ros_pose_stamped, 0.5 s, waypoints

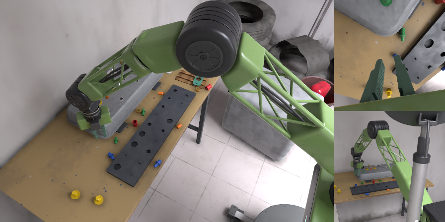R 956 212 93, -6 3 -100, -68 -73 2, 22. Camera 459 569 933, 31 -55 -77, -87 -49 0
pose: {position: {x: 0.9558, y: 0.2117, z: 0.0933}, orientation: {x: -0.930, y: 0.365, z: 0.034, w: 0.001}}
gripper: {position: 0.0223}

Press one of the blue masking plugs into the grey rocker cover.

pose: {position: {x: 0.9253, y: 0.2279, z: 0.0398}, orientation: {x: -0.988, y: 0.150, z: 0.044, w: 0.007}}
